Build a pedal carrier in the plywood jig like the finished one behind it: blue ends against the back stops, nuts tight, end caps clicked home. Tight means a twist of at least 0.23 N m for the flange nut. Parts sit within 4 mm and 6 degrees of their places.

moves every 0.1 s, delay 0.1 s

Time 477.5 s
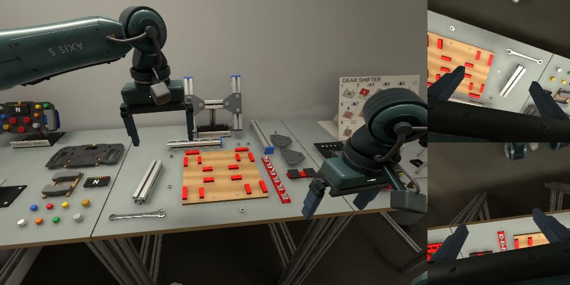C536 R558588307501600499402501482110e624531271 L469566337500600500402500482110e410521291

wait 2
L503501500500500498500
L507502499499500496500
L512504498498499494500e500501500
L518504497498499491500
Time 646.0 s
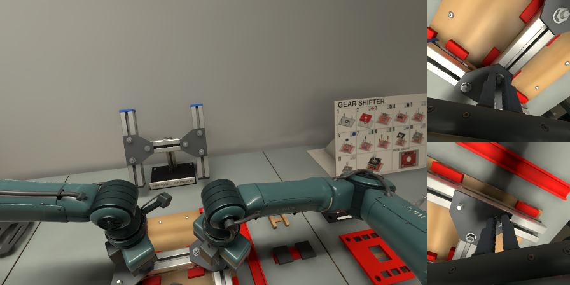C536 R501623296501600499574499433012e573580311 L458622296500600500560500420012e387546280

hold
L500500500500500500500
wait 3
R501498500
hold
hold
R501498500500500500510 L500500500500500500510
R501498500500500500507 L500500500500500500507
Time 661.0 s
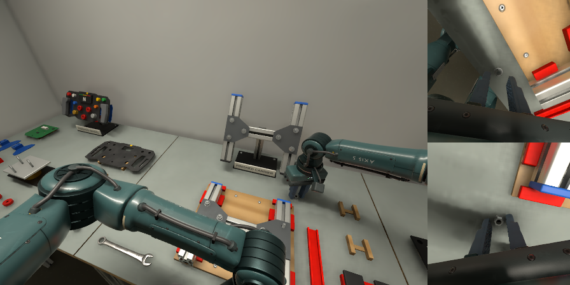C536 R569636351501600499401501489025e610557295 L514628277500600499590500544029e441564298

hold
R500500500501500500475
hold
R500500500500500500500
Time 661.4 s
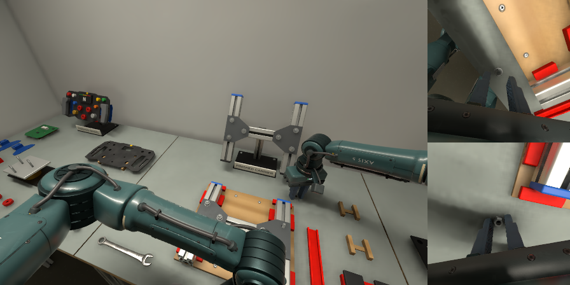C536 R568636351501600500401501489016e610557295 L514628277500600499590500544029e441564299

hold
hold
hold
L500506500500488500496
L500512500500477500500
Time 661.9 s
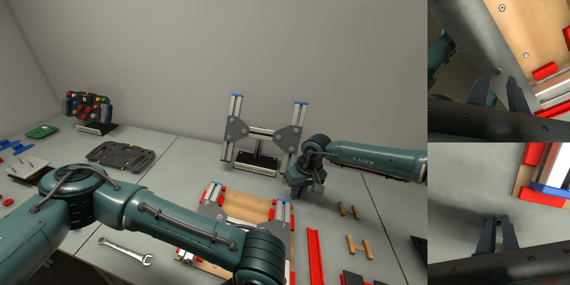C536 R568636351501600499401501489012e610557295 L514628277500600499590500544029e441564299

L500517500500475500500
L500517500500480500500
L500512500500489500500
L500506500500496500475
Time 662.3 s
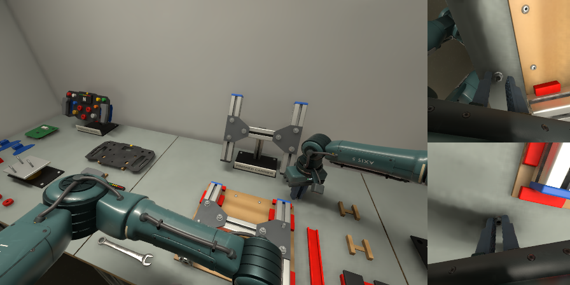C536 R568636351501600499401501489012e610557295 L514634277500600499572500569025e441569297

hold
hold
hold
hold
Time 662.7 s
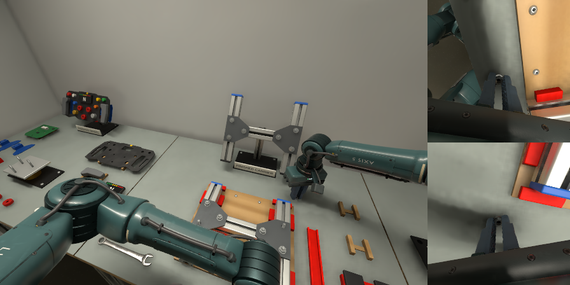C536 R568636351501600499401501489012e610557295 L514635277500600499570500572012e441571297

hold
R500495500 L500495500
R500489499 L500490501501498500500
R498481497500498500500 L497490505501486500500
R495475493500496500500 L493492510500472500500
R487471482500490500500 L489492517499459500500
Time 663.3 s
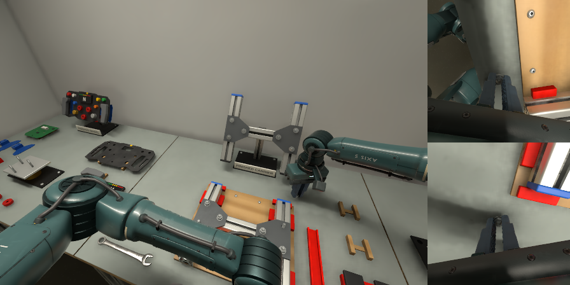C536 R568633351501600500401501488012e611555294 L514633277500600500567500574012e440570297

R478470469500482500500 L487491521500450500500e482503498
R470477458499476500500 L486491522500445500500e482502498
R467485453499474500500 L486490522500443500500e483504497
R467493452499474500500 L485490523500443500500
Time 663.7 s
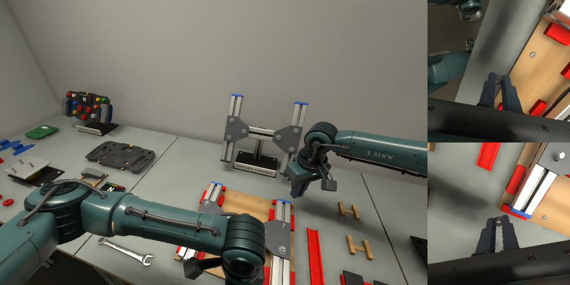C536 R562622342501600500405501470012e614552290 L509629285500600500512500599012e433571296

R468496454500475500500 L486490523500443500500
R473498462499479500500e496499506 L486490523500444500500
R481499473499485500500e496499506 L486490523500444501500
R490499486499492500500e497500504 L486490523500443501500
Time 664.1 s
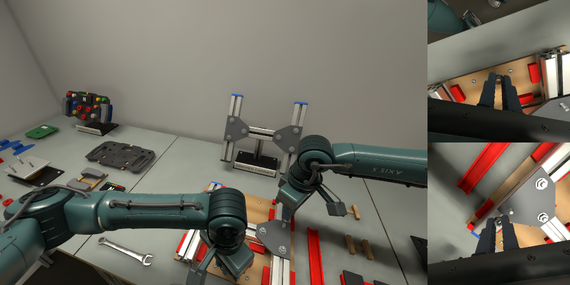C536 R547618321501600500424501435012e614552291 L502625295501600500428501569012e426574294

R497500495e500499501 L486490522500443500500
L486490522501444500500
L486490523501444500500e491497499
L486490523500443500500e490489502
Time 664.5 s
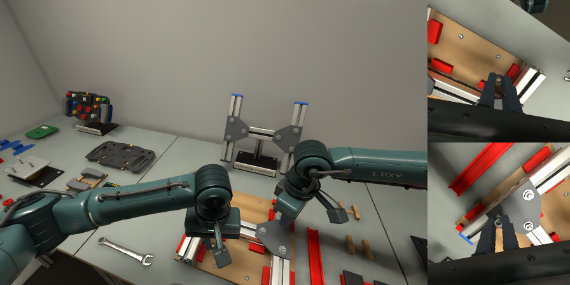C536 R544618317501600499429500430012e613551292 L496620305500600499400500495012e422576292

L486490523500443500500
L486490522500444500500e492490502
L487492521501448500500e492489502
L490499517501459500500
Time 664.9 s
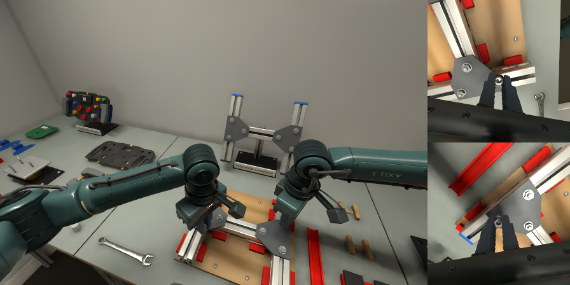C536 R544618317501600499428500430012e613551292 L491616314500600499435499424012e419573293

L493507511500472500500
L496507505500486500500
hold
hold
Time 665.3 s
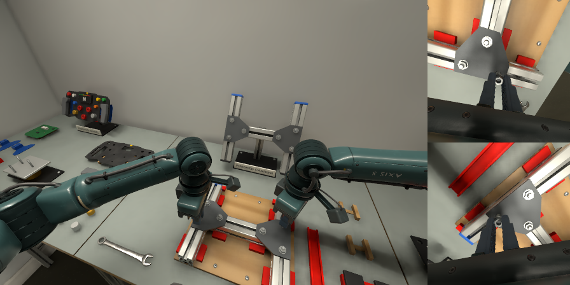C536 R544618317501600499428500430012e613551292 L487617319500600499474500403012e417573292

hold
R500503500 L501503500
R500506500 L501506501
R500506501 L501506501
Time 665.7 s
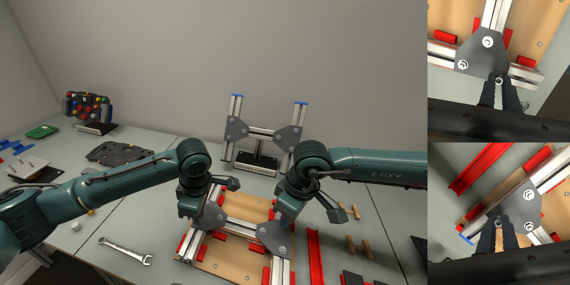C536 R544619317501600499428500430012e613551292 L488618319500600500474500403012e417573292

R499505501 L500505500
R499505500 L500505499
R500506500 L500506500
L500504500
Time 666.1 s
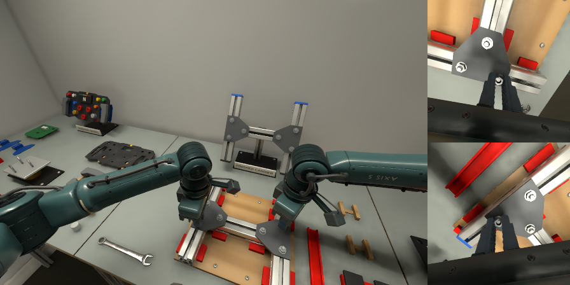C536 R544621317501600499428500430012e613552292 L488620320500600500474500403012e418574292

hold
hold
R500501500500524500500 L500501500499524500500
R500501500500549500500 L500501500499549500500
R500501500500561500500 L500501500500560500500e496487504
